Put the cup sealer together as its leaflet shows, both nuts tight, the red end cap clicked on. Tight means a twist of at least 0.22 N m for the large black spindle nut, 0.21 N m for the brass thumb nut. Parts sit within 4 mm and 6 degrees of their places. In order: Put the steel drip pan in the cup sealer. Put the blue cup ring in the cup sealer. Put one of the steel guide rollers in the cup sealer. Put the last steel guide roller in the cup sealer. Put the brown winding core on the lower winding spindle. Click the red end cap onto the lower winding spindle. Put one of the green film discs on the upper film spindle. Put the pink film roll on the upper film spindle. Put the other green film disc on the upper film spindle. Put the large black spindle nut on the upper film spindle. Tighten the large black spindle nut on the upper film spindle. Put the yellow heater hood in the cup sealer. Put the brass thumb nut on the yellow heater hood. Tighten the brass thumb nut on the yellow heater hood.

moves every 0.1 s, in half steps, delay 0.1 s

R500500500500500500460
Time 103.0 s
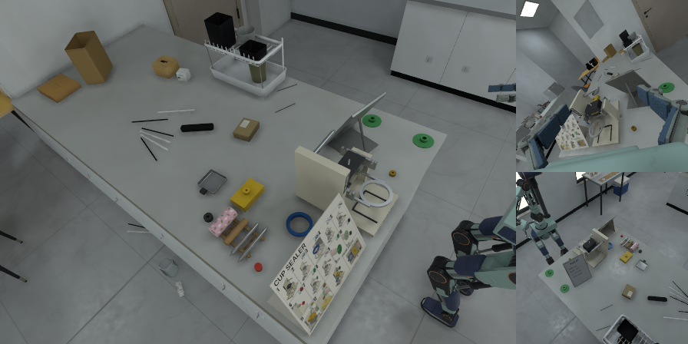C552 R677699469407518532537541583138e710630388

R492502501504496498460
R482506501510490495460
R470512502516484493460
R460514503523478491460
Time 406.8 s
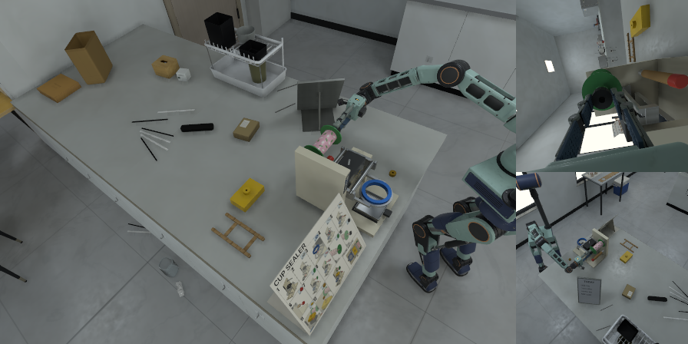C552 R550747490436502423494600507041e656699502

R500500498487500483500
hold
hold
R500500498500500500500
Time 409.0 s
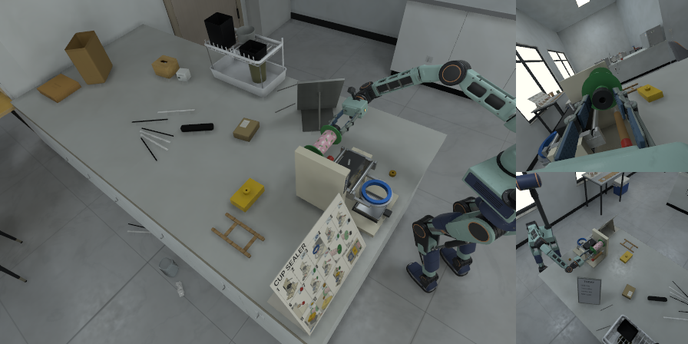C552 R550746490436502423423506564051e659701504

R500500498565498578500
R500500500567498578500
R502498500567496580500
R500500500567496578500
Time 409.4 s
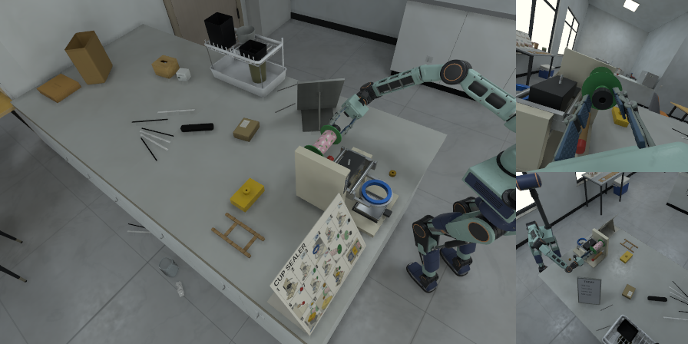C552 R550746490436502424443433547051e661701506

R500502500567498578500
R500500500567498580500
R500500502565496580500
R500500502565496578500
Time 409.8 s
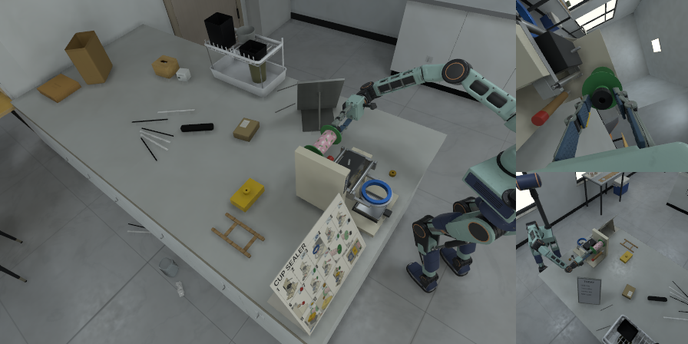C552 R550747490436502423488401507051e664703508

R500500500567498580500
R500500500567498580500
R500500500567498580500e508504504
R500500500567498580500
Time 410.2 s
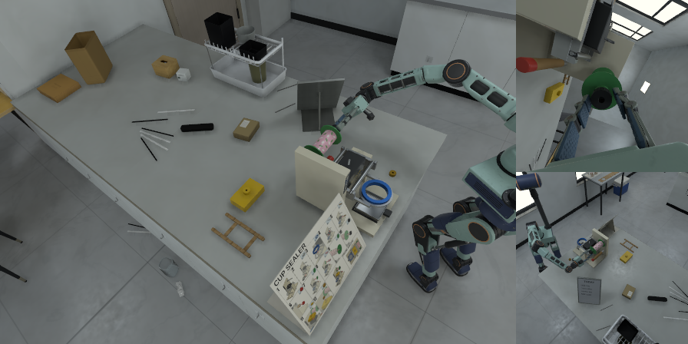C552 R550746490436502423546420460051e666706510

R500500498567496578500
R500502500567498578500
R500500502567498578500
R502500502567498578500
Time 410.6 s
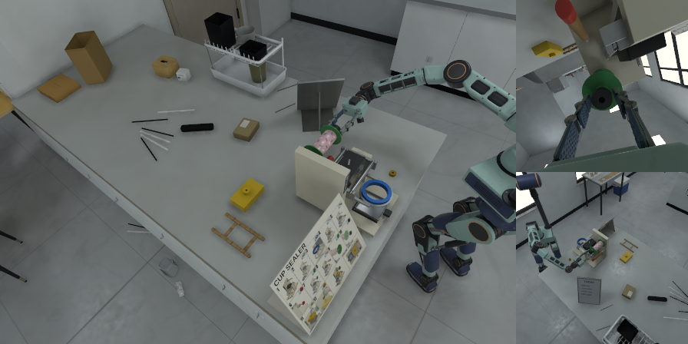C552 R550746490436502423577498436051e668708511

R500498500550498561500
R500500500524498530500
hold
R500500500500500500500
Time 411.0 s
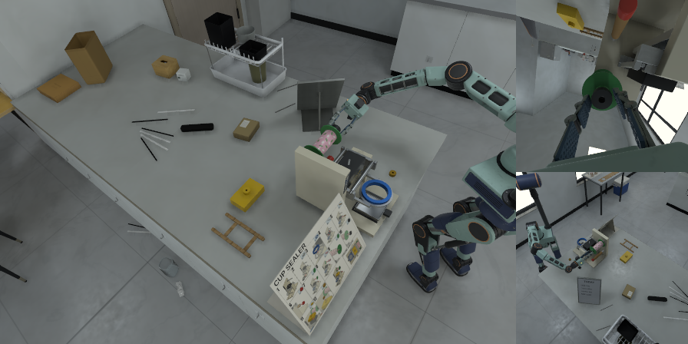C552 R550746490436502423567550445051e670711513

R500500500500500500475
hold
hold
hold
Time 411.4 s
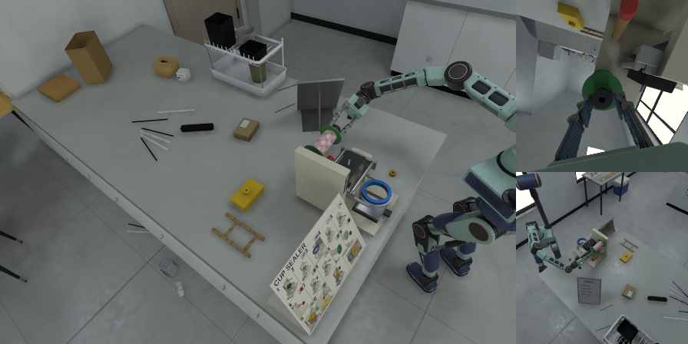C552 R550746490436502423567552446043e670711513

hold
hold
R500500498483502481500
R500500498455502447500
